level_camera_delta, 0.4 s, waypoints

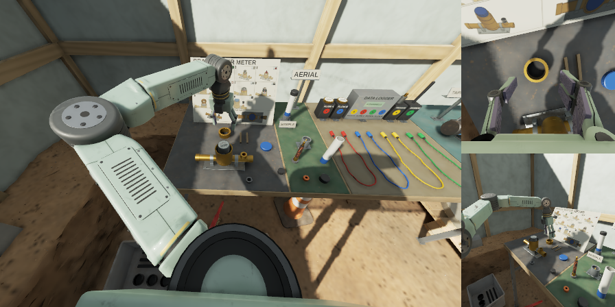R -29 437 551, 5 99 14, 96 -1 -27, 76. Camera 521, 0 76 65, 100 0 0

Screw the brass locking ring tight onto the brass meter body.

R500522515483490504500
